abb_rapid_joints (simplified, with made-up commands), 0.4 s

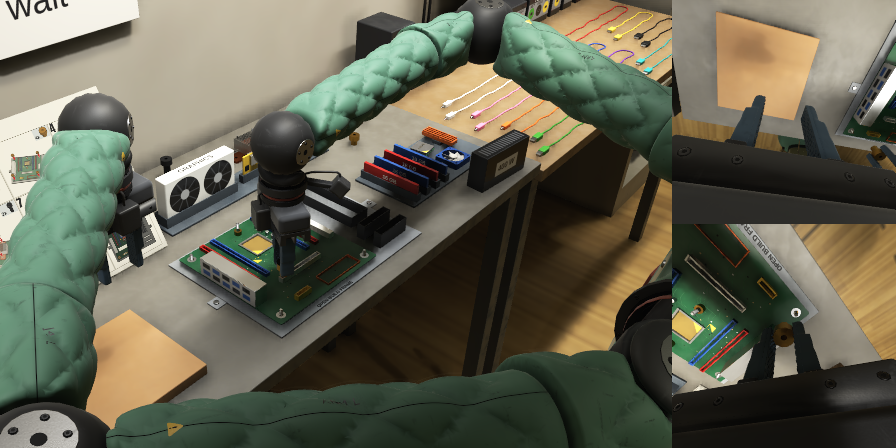R joints 97 19 -94 108 -85 86 -149, 648 121 104, 0 0 -100, -85 53 0, 21. L joints 106 57 -100 105 -81 91 -136, 758 337 174, 0 0 -100, -6 -100 1, 42. Torso joints 618. Camera 50 830 823, 48 -67 -57, -80 -60 3
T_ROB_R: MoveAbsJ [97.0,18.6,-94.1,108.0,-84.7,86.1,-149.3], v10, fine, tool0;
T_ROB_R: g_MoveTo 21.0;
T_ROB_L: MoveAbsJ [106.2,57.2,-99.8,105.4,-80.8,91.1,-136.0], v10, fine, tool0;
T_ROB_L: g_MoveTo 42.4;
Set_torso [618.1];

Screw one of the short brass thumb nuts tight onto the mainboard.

T_ROB_R: MoveAbsJ [94.5,16.5,-95.8,107.7,-88.1,84.1,-149.8], v150, fine, tool0;
T_ROB_R: g_MoveTo 0.0;
T_ROB_L: MoveAbsJ [106.3,57.1,-99.8,105.4,-80.8,91.1,-135.9], v10, fine, tool0;
